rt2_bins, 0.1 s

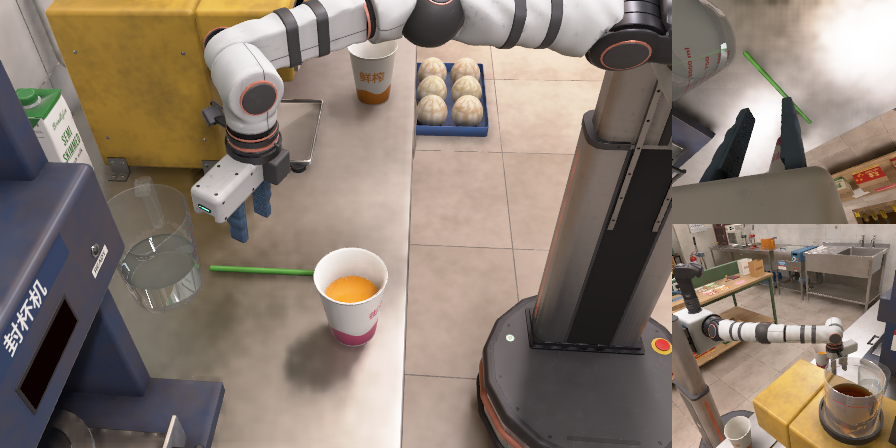R 281 -645 111, -4 -8 -100, -91 41 0, 42. Camera 903 -442 727, -69 -11 -71, -11 99 -5

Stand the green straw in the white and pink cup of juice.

0 128 128 127 128 128 128 144
